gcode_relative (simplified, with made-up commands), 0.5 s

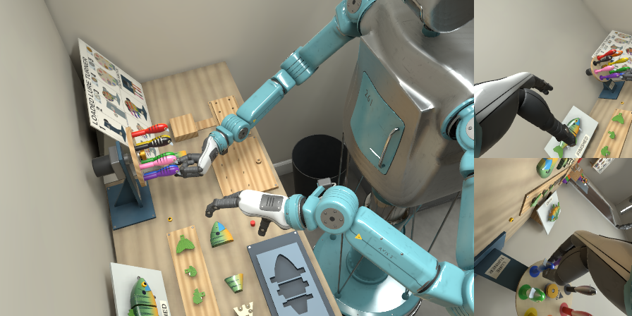R 630 -171 139, 98 -17 -6, 17 98 11, 5, tips 14 30 124, 16 56 125, 7 45 63. L 533 186 363, 45 -25 -86, -74 43 -52, 96, tips 15 12 123, 21 -106 124, 4 -106 125. Base. Camera 622 674 1182, -13 -61 -78, -95 30 -8

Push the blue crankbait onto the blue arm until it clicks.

T1 G91 G1 X-16.3 Y1.7 Z-0.1 A0.0 B0.0 C0.0 S13.1
T1 M100 (thumb) -0.9 -16.0 3.2
T1 M100 (index) -1.8 17.1 3.2
T1 M100 (middle) 0.0 0.0 1.5
M100 (base) 0.4 0.0 0.0
